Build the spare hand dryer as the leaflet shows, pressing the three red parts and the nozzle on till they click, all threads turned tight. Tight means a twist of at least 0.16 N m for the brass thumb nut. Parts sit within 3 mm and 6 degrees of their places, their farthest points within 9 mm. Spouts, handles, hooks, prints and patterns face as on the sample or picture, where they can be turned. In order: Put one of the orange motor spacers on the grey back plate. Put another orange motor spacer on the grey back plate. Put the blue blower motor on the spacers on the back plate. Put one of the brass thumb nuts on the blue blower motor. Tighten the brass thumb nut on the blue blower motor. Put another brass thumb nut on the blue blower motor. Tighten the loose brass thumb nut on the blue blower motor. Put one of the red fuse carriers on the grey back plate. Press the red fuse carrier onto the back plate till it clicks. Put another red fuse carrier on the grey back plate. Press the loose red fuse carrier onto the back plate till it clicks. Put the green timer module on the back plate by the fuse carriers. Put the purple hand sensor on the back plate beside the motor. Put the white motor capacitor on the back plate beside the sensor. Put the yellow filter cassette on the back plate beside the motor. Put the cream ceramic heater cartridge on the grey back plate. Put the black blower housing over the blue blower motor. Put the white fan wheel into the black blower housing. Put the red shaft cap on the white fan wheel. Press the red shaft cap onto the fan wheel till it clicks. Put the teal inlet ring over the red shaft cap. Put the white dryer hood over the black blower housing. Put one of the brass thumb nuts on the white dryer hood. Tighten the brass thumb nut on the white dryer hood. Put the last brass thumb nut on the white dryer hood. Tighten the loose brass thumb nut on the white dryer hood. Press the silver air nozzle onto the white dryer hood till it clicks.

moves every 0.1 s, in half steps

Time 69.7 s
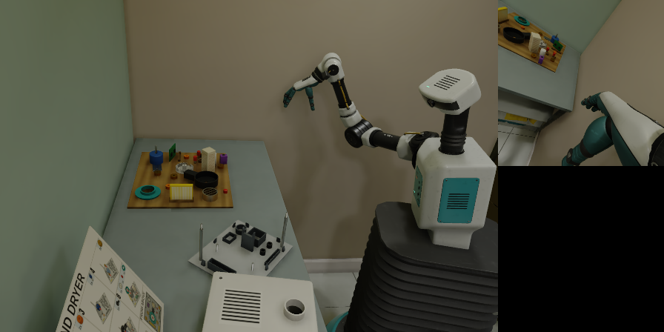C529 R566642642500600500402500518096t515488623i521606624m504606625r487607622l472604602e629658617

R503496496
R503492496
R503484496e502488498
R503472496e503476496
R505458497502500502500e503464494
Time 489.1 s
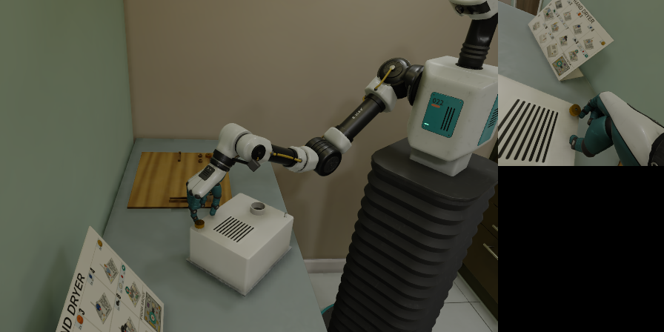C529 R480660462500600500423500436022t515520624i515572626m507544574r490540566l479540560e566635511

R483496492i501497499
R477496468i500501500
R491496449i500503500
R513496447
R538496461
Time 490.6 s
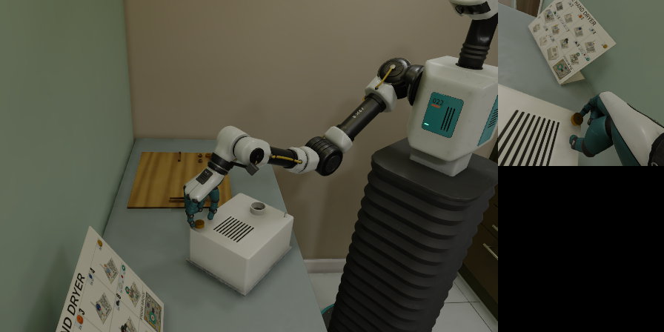C529 R479660457500600500423500436024t515520624i515576625m507544574r490540566l479540560e566632507

R504496522i500496500
R512496519i500495500
R515496515
R507496515i501495500
R495496512
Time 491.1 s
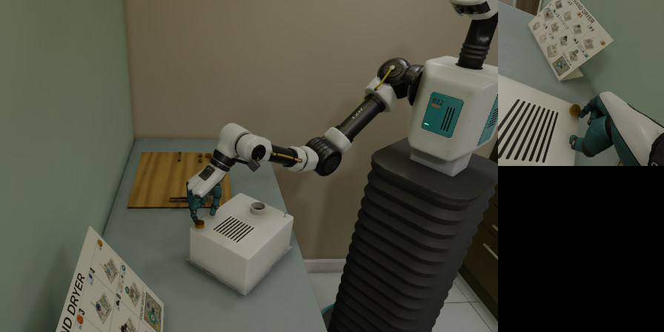C529 R480660461500600500423500436022t515520624i515572626m507544574r490540566l479540560e566635511

R483496492i501496499
R477496470i500500499
R491496451i500502500
R513496447
R538494461
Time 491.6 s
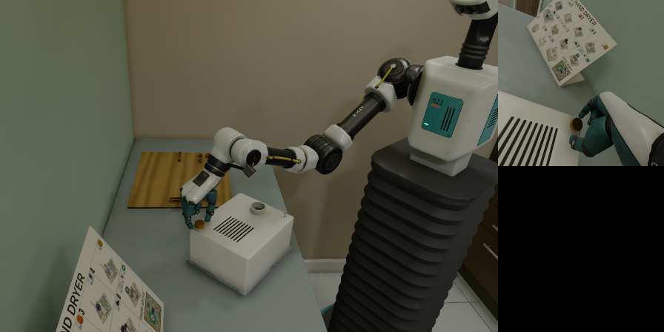C529 R478660453500600500423500436022t515520624i515572625m507544574r490540566l479540560e564630505

R550494483i500501500
R538498504
R515498513
R495496514
R485496509
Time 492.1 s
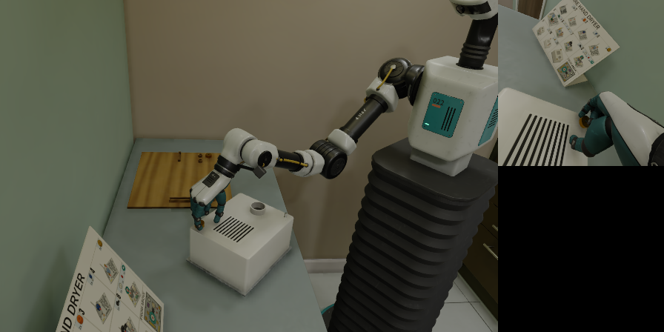C529 R483660453500600500423500436023t515520624i516573625m507544574r490540566l479540560e569634505

R481496510i499500500
R480496516
R484496523i498501500
R485496527
R496496526
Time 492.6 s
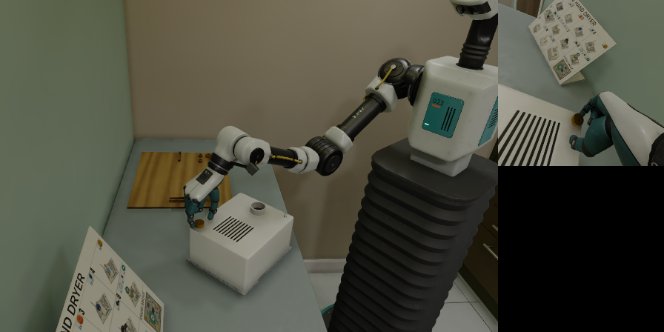C529 R479660457500600500423500436024t515520624i515576626m507544574r490540566l479540560e565632508

R504496522i499496499
R512496517i500496499
R515496515
R508496517i501495500
R497496512i501495500
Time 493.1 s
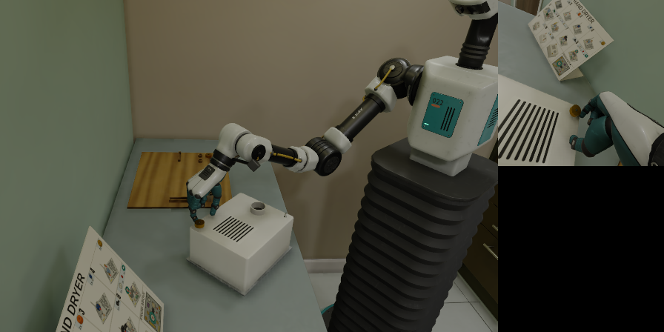C529 R480660462500600500423500436023t515520624i514573625m507544574r490540566l479540560e566635512

R483496492
R475496472i501500500
R482496472i500502500
R495496487
hold
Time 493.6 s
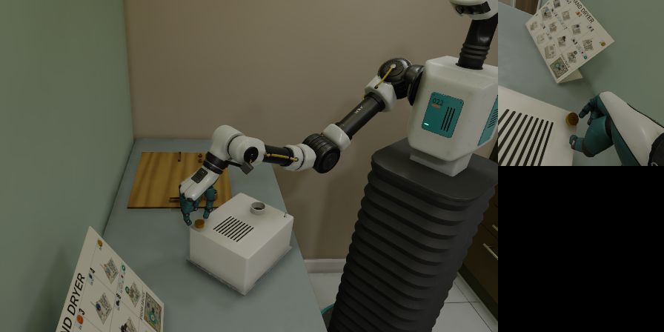C529 R476660458500600500423500436023t515520624i515573625m507544574r490540566l479540560e563630508

hold
hold
hold
R510498479
R515496463
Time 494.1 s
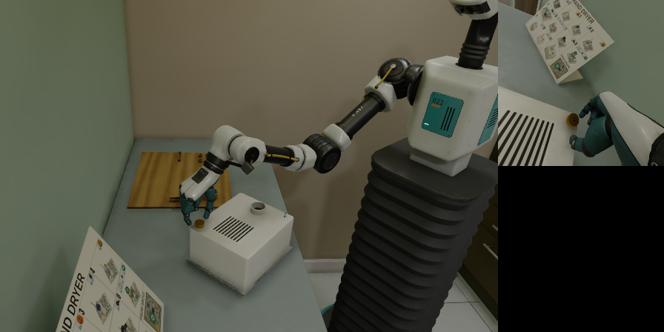C529 R477660456500600500423500436023t515520624i515573625m507544574r490540566l479540560e564630507

R517496465
hold
hold
hold
hold
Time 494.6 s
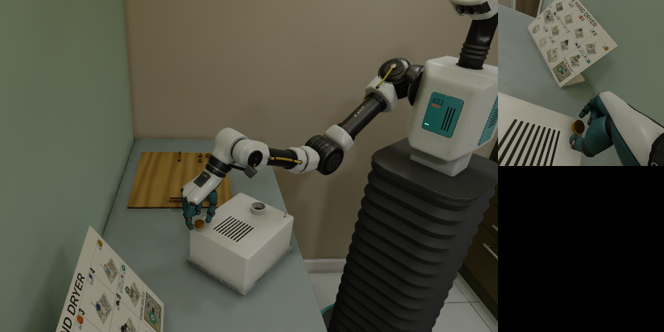C529 R478660453500600500423500436023t515520624i515573625m507544574r490540566l479540560e565630504

hold
hold
hold
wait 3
R502496502500470500500
R502496504500440500500t500505500i501496500r500500499l500500499
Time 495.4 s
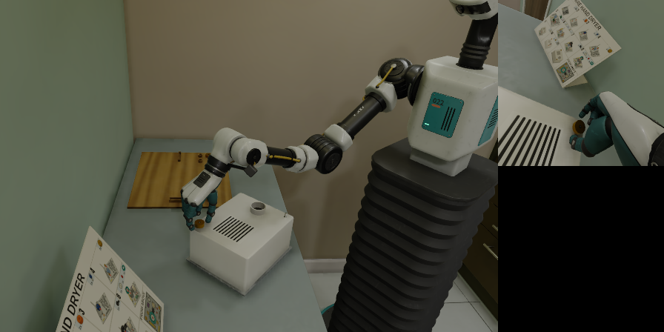C529 R478660453500600500431500427023t515521624i515573625m507544574r490540566l479540560e564629505

R499494506498424500500t499500500i500501500l500499500
R502496504498424500500t500507499i501494499m500500499l500500499
R502496502500426500500t500499500i499500500m500500501l500500501
R502494498500432500500
R502492498500450500500r500500501
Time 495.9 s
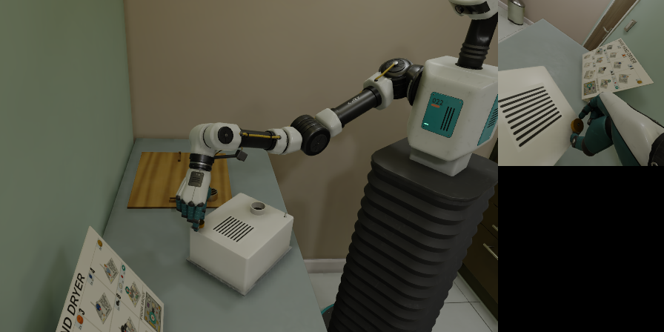C529 R477660453500600500486500401019t515523624i515571625m507544574r490540566l478539560e553615507

R506494501498476500500i500501500
R506496503
hold
hold
hold
Rt500501500
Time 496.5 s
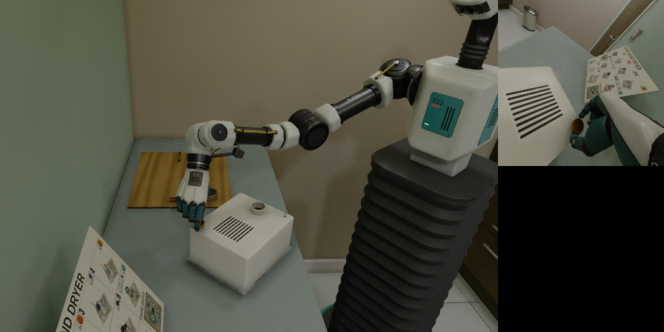C529 R478660454501600499492499400020t515522624i515572625m507544575r490540566l478539560e551611506

R504496498502500502500t500511500i500489500
hold
Rt500503500i500498500
Rt501515496i502487496m500500498r500501498l501500498
Rt503529488i505473488m500500497r500500497
Rt505537483i507465483r500500497l501500497
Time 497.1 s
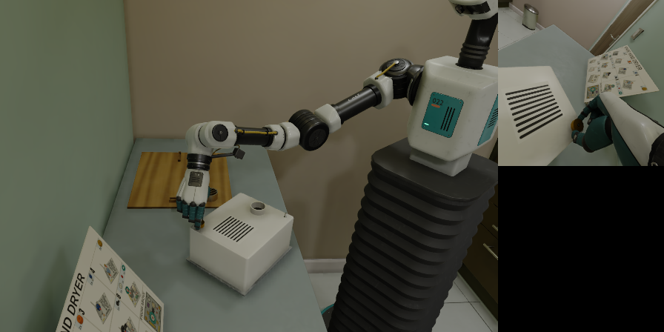C529 R478660454500600500492500400008t515530624i515564625m507544573r490540565l479539559e551611506

R506496501t505535483m500500497r500500497
Rt505536483i507465483m500500497r500500497l501500497
Rm500500497r500500497
Rm500500497r500500497l500500498
Rm500500497r500500497l500500498
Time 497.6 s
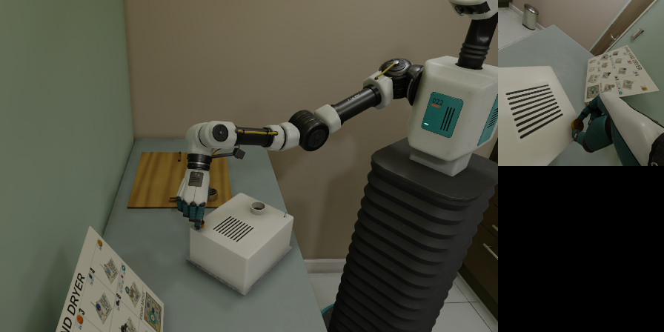C529 R478660454500600500492500400008t515531624i515564625m507544569r490540561l479540555e551611506

R504496500500508500500
R504496500500522500500m500500497r500501498l500501498
R506494501500532500500
R506494501500538500500m500500497r500501498l500501498
R504494500500540500500
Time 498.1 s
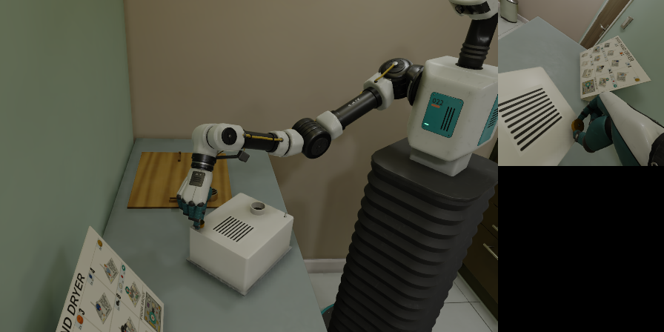C529 R478660454500600500474500404007t512531624i515564625m507544565r490541558l479541552e555619508

R504494500500540502500t509535484i507466484m500501498r500501499l500501499
R502494500500538502500
R502494500500538500500t510534485i506468485r499502499
R502494500500540500500t510533485
R502494498500540500500t511532486i506469486
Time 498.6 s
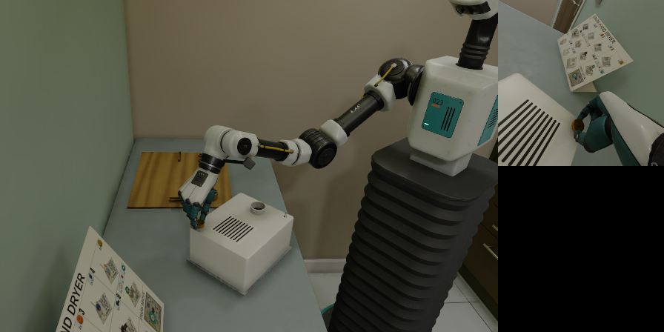C529 R478660453500600500444500417008t510532624i516564625m507545563r490542556l478542551e561627508

R504494498500534502500
R504494498500524500500
R504494498500516500500i506470486
R504494498502514500500
R504494498502512502500
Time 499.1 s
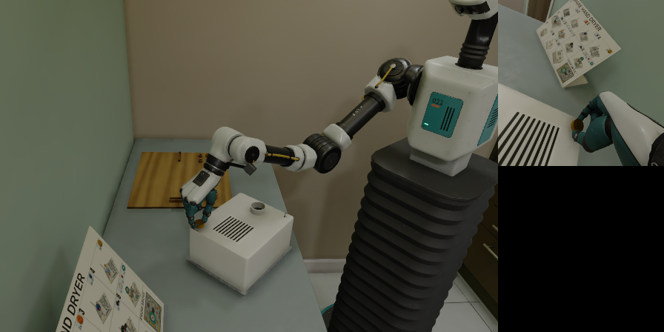C529 R478660454500600500428500431008t514531624i515564625m507545563r490543556l478542551e564630506

R504494498500512500500
R504494498500518500500
R504496498500528500500
R504494498500530500500
R504494498500524500500
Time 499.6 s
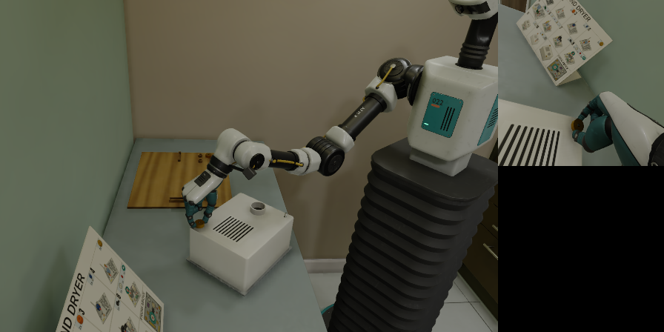C529 R478660454500600500417500445008t513531624i515564625m507545563r490543556l478542551e566631503

R504494498500518500500
R504494498500514502500
R504494498500514500500
R504494498500514500500t510533485
R504494498500514500500
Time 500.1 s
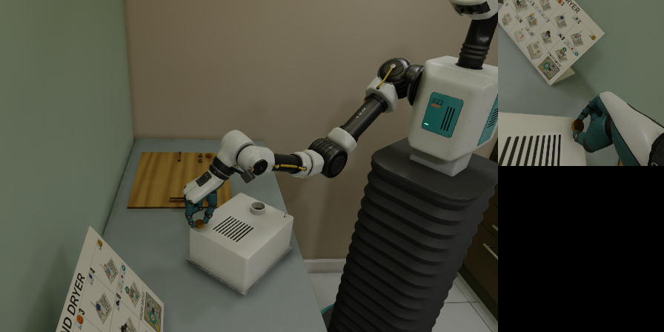C529 R478660453500600500410500456008t513531624i515564625m507545563r490543556l478542551e568631502

R504494498500512500500
R504494498500512500500
R504494498500514500500
R504494498500514500500
R504494498500514500500
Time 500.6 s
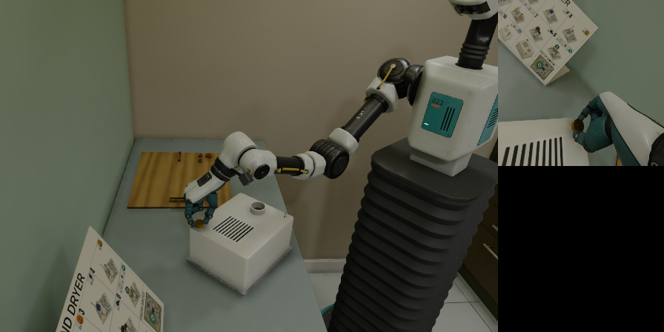C529 R478660453500600500406500466008t513531624i515564625m507545563r490543556l478542551e569631500

R504494498500514500500t512533485i506470487
R504494498500514500500
R504494498500514500500
R504496500500498500500
hold
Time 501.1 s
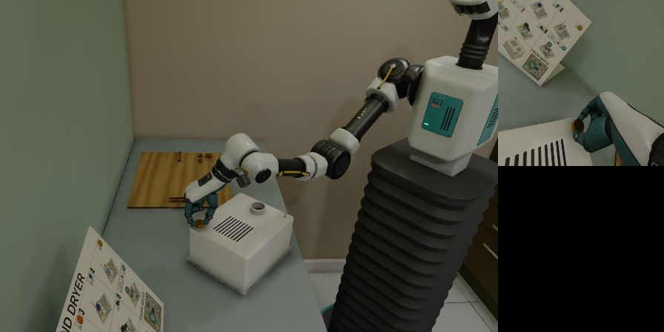C529 R478660453500600500403500474008t513531624i515564625m507545563r490543556l478542551e569630499

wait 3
Rt509527489i504476490
R504498498t504511497i501490497
R504496498t500499500i500501500
R504492500t500497500i500503500
R503480510500504500500t501495500i500504500
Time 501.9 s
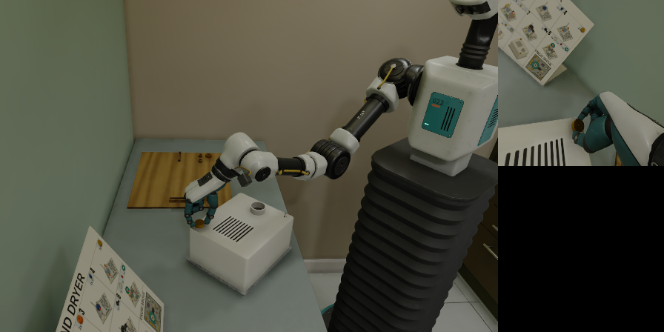C529 R478659453500600499404500471012t513529624i515567625m507545563r490543556l478542551e569630499

R501466528500506500500t502490500i500508500m500499505r500498503l500499503
R500474560500510500500t501492500i500508500m500498507r500498506
R500492588500516500500t501496500i500503500m499499508r500498506l501498506
R500508610500522500500i500499500m499500506r500500503
R499512618502528500500m500500504r500500502l500500503
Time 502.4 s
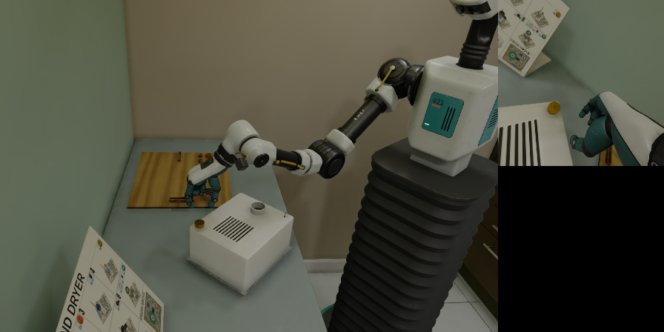C529 R478657472500600499401500484022t514521624i515573625m506543572r490540562l479539557e568636509

R499516620502532500500m500500502r500500502l500500502
R499516618500534500500m500500502
R499514620500536500500r500500502
R499514620500538500500r500500502l501500501
R499514620502540500500
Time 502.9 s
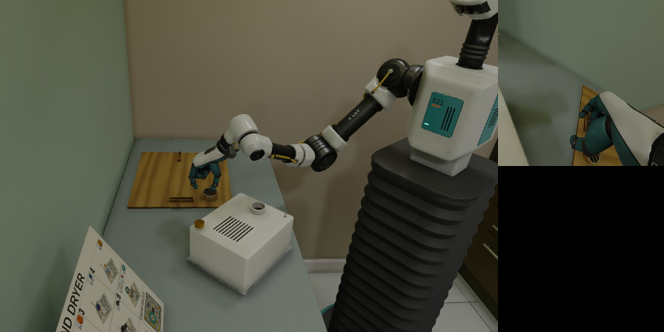C529 R477662502499600499401500515022t514521624i515573625m506543574r490540565l479539559e568642531

R499514618502540500500
R499514618500540500500
R499514618500542500500
R499514618500544498500
R499514620502544498500
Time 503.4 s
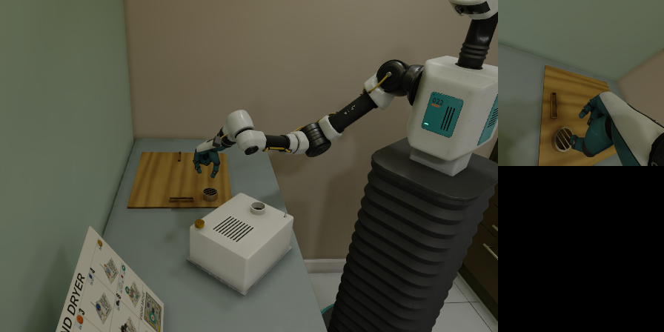C529 R476666532500600499413500549022t514521624i515573625m506543574r490540566l479539559e568640553

R499514620502544500500
R499514618502542500500
R499514618500542500500
R499514618500540500500
R499514618500538500500
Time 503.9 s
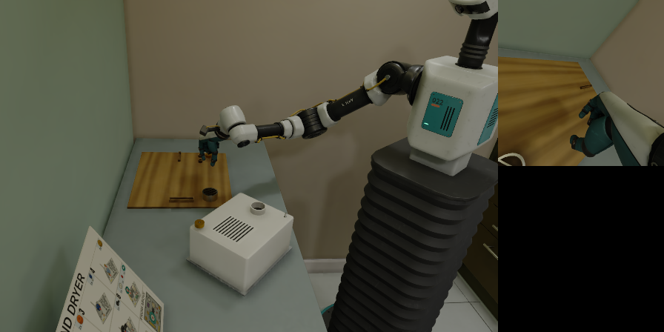C529 R475671562500600500436500577022t514521624i515573625m506543574r490540566l479539559e567632571

R499514618502536500500
R499514618502534500500
R499514614500532500500
R498512606500526500500
R499510596500522500500
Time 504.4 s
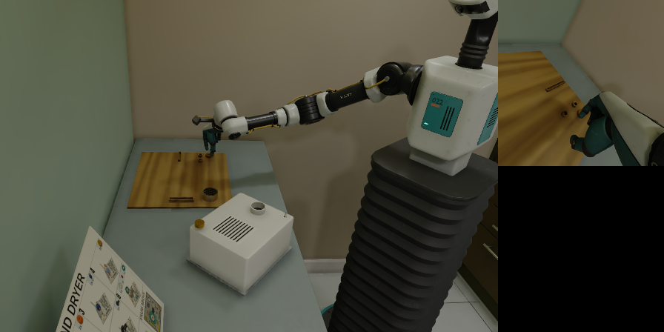C529 R474675591500600500459500591022t515521624i515573625m506543574r490540566l479539559e566623581

R500512582502518500500
R502512568502514500500
R502516546502508500500
R501516530
R503512512500502500500
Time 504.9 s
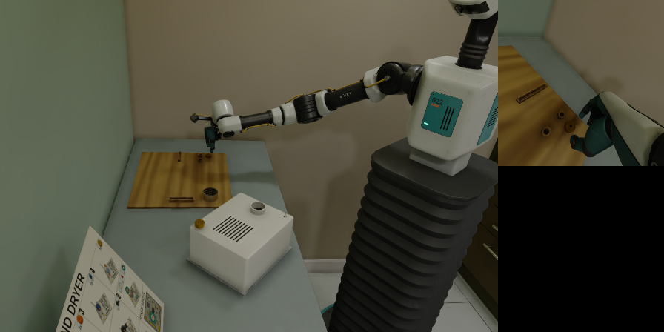C529 R473680605500600500467500594022t515521624i515573625m506543574r490540566l479539559e564622580

hold
hold
R504496498
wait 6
R500506498502500502500
R496516498502498502500
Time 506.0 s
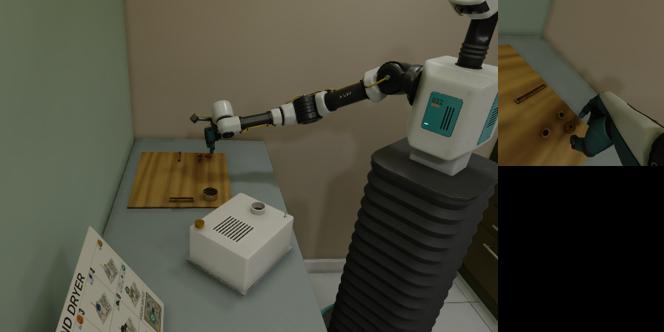C529 R473681605500600500467500594022t515521624i515573625m506543574r490540566l479539559e564622579

R496524498
R498522498
R502522496
R504514496
R506506499
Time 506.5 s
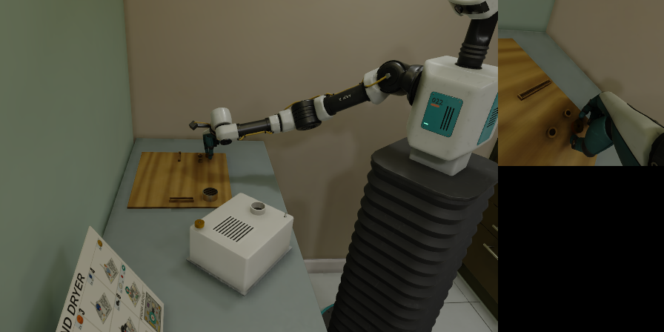C529 R472687605500600500466500594022t514521624i515573625m506543574r490540566l479539559e562625573

R504498500
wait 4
R504494498
hold
hold
R504494498t500504500i500495500
hold
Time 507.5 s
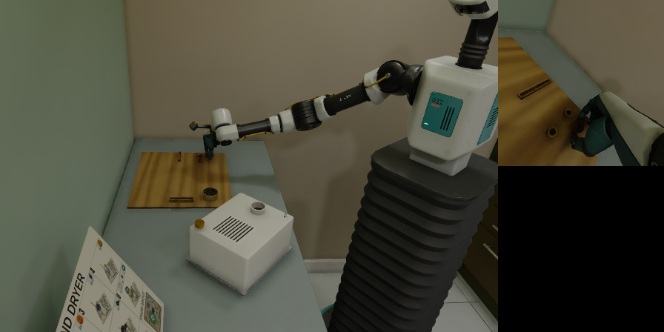C529 R472688605500600501466499594021t515522624i515572625m506543574r490540566l479539559e562625573

Rt500504500i500495500
Rt500503500i500495500
Rt500503500i500495500
Rt500503500i500495500
Rt500504500i500495500
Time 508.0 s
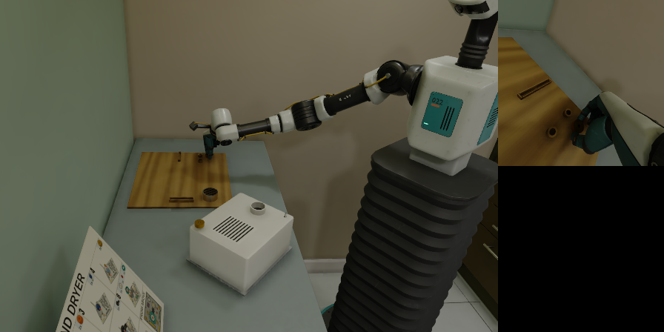C529 R472688605500600501466499594012t515527624i515565626m506543574r490540566l479539559e562625573

Rt501500500i500498500
Rt501507498i501492497m500500499r500500499l500500499
Rt501514496i502486495m500500497r500500497l500500497
Rt501519495i503483494
Rt501518495m500500497r500500497
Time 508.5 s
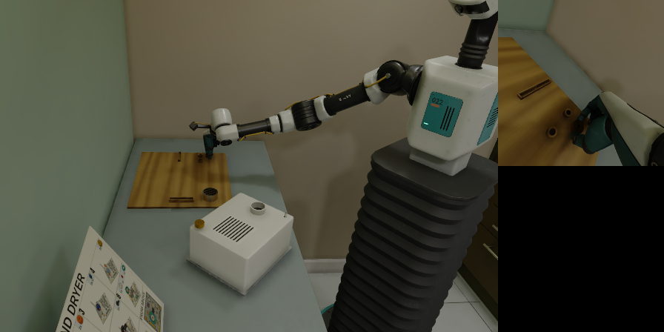C529 R472688605500600501466499594010t515528624i515562625m506543572r490540563l479540557e562625573

Ri503483494m500500497r500500497l501501498
R504496498t501518495m500500497l501501498
Rm500500497r500500497l501501498
Rm500500497r500501497l500500498
hold
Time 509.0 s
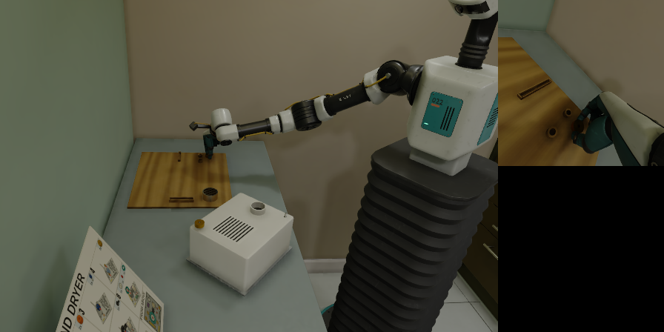C529 R472688605499600501466499594009t515529624i516562625m506544567r490541559l479540554e562625573

Rm500500497r500501498l500500498
hold
hold
R505472494t502518494m500501498r500501498l500501499
R505448486500498500500
R509432463500488502500
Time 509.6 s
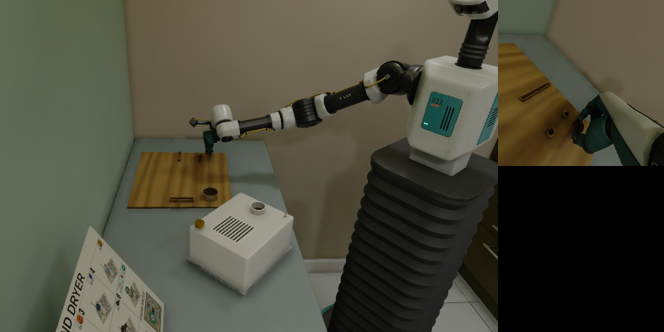C529 R472682603499600501465499594010t515529624i516563625m507545563r490542556l478541552e563624576

R518438433500478500500
R525452406500466500500
R526464388500460500500
R527474382498454498500
R527476380498450498500
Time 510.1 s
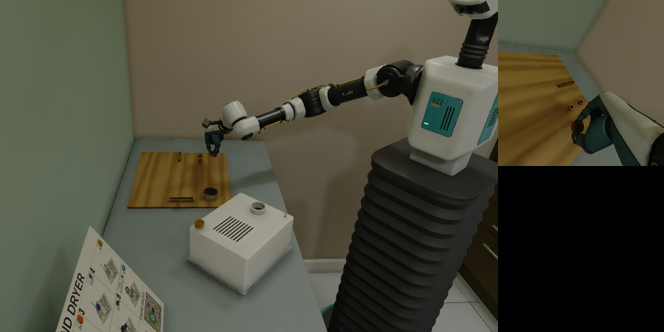C529 R478672579499600501438499578010t515529624i516563625m507545563r490542556l478541551e570619589

R527474382498444498500
R529474384498442500500
R533474387498440500500
R538474389500440500500
R544476394500440498500
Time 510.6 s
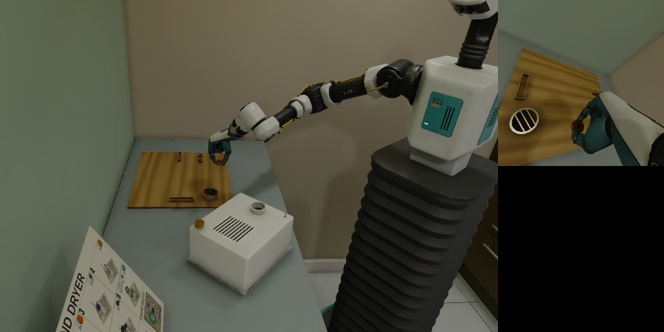C529 R486667551499600501408499539010t515529624i516563625m507545563r490542556l478541551e572616594

R545476400500440498500
R545476402498438498500
R545476402498438500500
R545478404498440500500
R545478402500440500500
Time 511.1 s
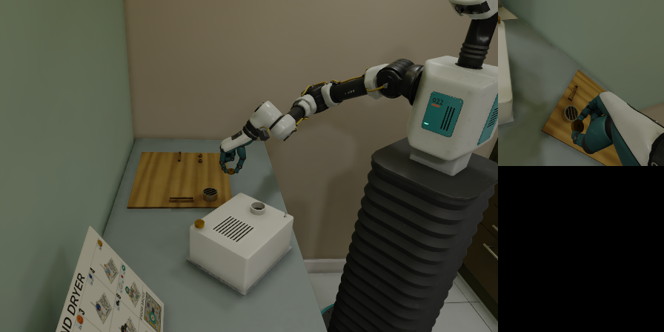C529 R497662527500600500401500487010t515529624i516563625m507545563r490542556l478541551e573616594

R545476400500440500500
R548476398500440500500
R554476399500440498500
R558476399500440498500
R565474402500440500500
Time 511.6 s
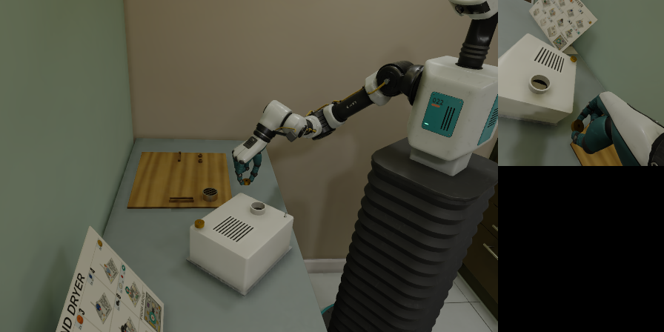C529 R510656503500600500420501440010t515529624i516563625m507545563r490542556l478541551e576635578

R571474402500442500500
R575476407500446500500
R575476407500450500500t503517495r499501500l500500499
R570478416502458500500
R563480424502464500500
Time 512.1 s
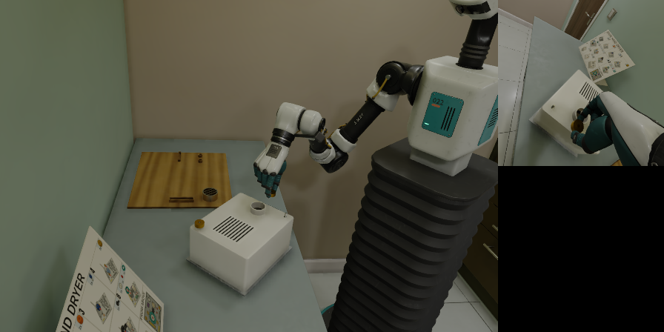C529 R528651481500600501452501412010t516529624i516562625m507545563r490543556l478542551e583651547

R554484435500472500500
R547488444500478500500
R536498459500486498500
R527506472500492498500
R513506485
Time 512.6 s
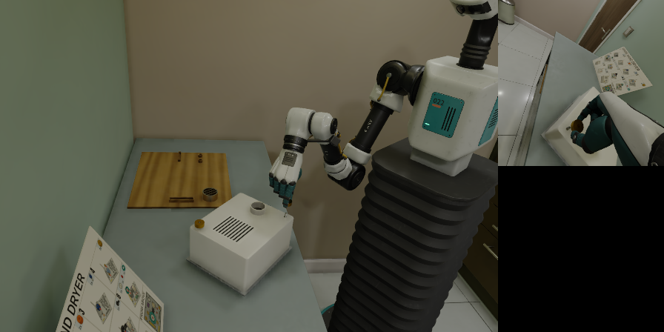C529 R537651470500600501465501406010t516529624i516562625m507545563r489543556l478541551e592654524

hold
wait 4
R502498498
hold
Rt500518494
hold
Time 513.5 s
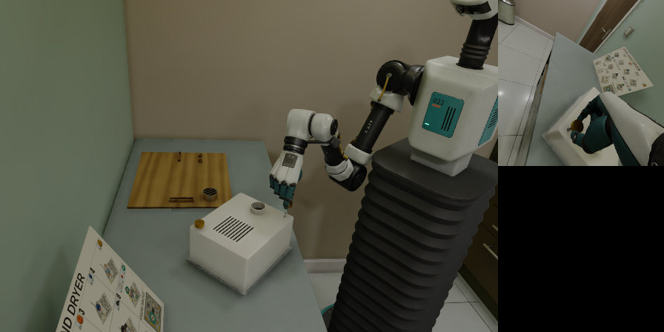C529 R537651470500600501465501406010t516529624i516562625m507545563r489543556l478541551e593655523

hold
hold
hold
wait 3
R502500500
R502504498500500502500
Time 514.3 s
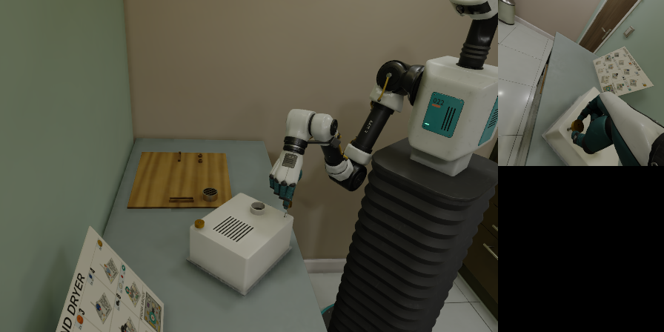C529 R537651470500600501465501406010t515529624i516563625m507545563r489543556l478541551e593655523

R502508498
R504508498498500502500
R504510498498500502500
R504510498
R502510498500500502500
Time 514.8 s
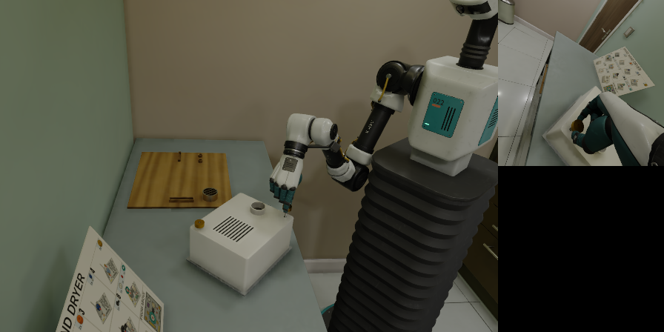C529 R537654470499600500465499406010t515529624i516563625m507545563r489543556l478541551e596656524

R502508498
R502508498
R502508498
R502508498
R502508498
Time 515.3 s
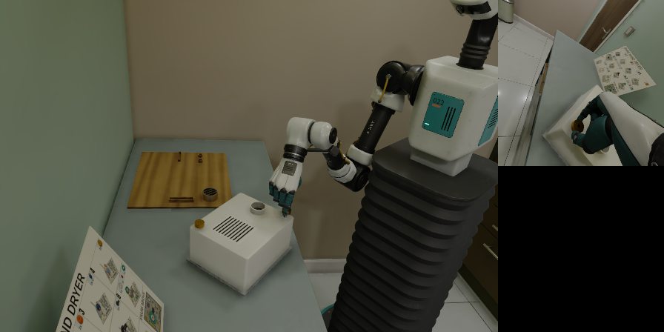C529 R537657469498600500465499406010t515529624i516563625m507545563r489543556l478541551e597656525

R504508498
R504508500
R502508500
hold
R502496498t503517495
